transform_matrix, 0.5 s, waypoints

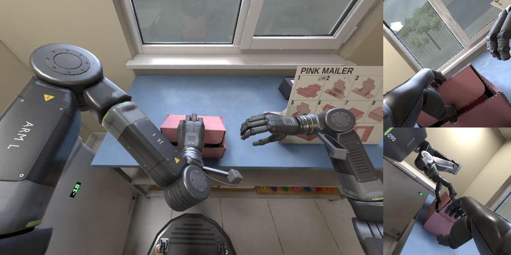R 407 -191 110, 2 62 -79, 3 79 62, 52, tips 15 13 124, 21 80 125, 4 80 125, -13 81 122, -27 83 110. L 420 -8 119, 61 -2 -79, -79 3 -61, 52, tips 15 -19 124, 21 -86 125, 4 -86 125, -12 -85 122, -27 -82 109. Base. Head 2 43. Camera 147 1 493, 63 2 -78, 3 -100 -1
right matrix: -0.999 0.029 0.025 0.407 0.038 0.786 0.617 -0.191 -0.002 0.618 -0.786 0.110; gripper: 0.052; thumb: 0.015 0.013 0.124; index: 0.021 0.080 0.125; middle: 0.004 0.080 0.125; ring: -0.013 0.081 0.122; little: -0.027 0.083 0.110
left matrix: -0.035 -0.794 0.607 0.420 -0.999 0.029 -0.018 -0.008 -0.003 -0.607 -0.795 0.119; gripper: 0.052; thumb: 0.015 -0.019 0.124; index: 0.021 -0.086 0.125; middle: 0.004 -0.086 0.125; ring: -0.012 -0.085 0.122; little: -0.027 -0.082 0.109
base: 0.000 0.000 0.000
head: 0.028 0.746

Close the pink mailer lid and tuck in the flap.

right matrix: -1.000 0.022 0.017 0.407 0.028 0.787 0.616 -0.191 0.000 0.617 -0.787 0.110; thumb: 0.015 0.013 0.125; index: 0.022 0.079 0.125
left matrix: -0.036 -0.705 0.708 0.416 -0.999 0.028 -0.024 -0.007 -0.003 -0.708 -0.706 0.103; gripper: 0.034; thumb: 0.015 -0.022 0.124; index: 0.021 -0.084 0.126; middle: 0.004 -0.081 0.125; ring: -0.012 -0.084 0.122; little: -0.027 -0.083 0.109
head: 0.027 0.736
